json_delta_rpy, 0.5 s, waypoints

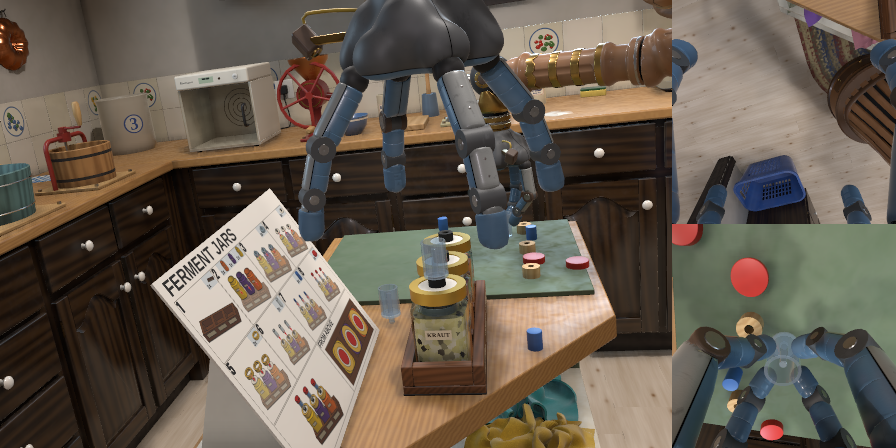R 314 -505 89, 0 0 -100, 53 -85 0, 28, tips 0 -24 179, 23 0 179, 0 23 179, -24 0 179. L 711 191 345, 0 0 -100, 0 -100 0, 195, tips 0 110 179, 110 0 179, 0 -110 179, -110 0 179. Base. Camera 912 736 491, -19 -94 -26, -96 24 -14

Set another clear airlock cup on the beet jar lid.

{"right": {"position": {"x": 77.2, "y": 77.3, "z": 76.7}, "rotation": {"roll": -0.1, "pitch": 0.1, "yaw": 4.3}, "grip": 0.07, "thumb": {"thumb_x": 0.0, "thumb_y": 9.5, "thumb_z": -4.8}, "index": {"index_x": -12.4, "index_y": 0.0, "index_z": -6.1}, "middle": {"middle_x": -0.9, "middle_y": -14.4, "middle_z": -6.7}, "ring": {"ring_x": 15.0, "ring_y": 0.0, "ring_z": -7.0}}, "left": {"position": {"x": 0.2, "y": 0.6, "z": -0.2}, "rotation": {"roll": -0.1, "pitch": -0.1, "yaw": 0.0}}}
